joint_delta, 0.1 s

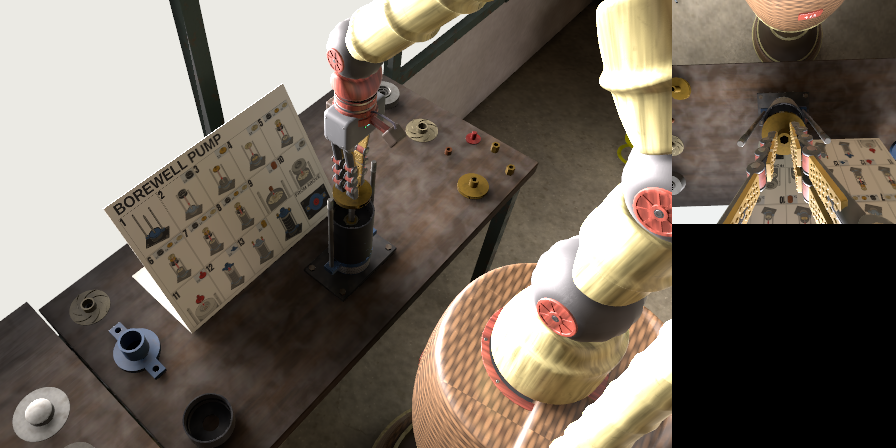R joints 16 -7 35 111 1 40 -8, 435 -112 258, 0 0 -100, 14 99 0, 18. Torso joints 256. Base. Camera 82 470 1060, 33 -49 -81, -84 -55 -1

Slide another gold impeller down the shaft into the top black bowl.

R500511511500500477499482 B500500500
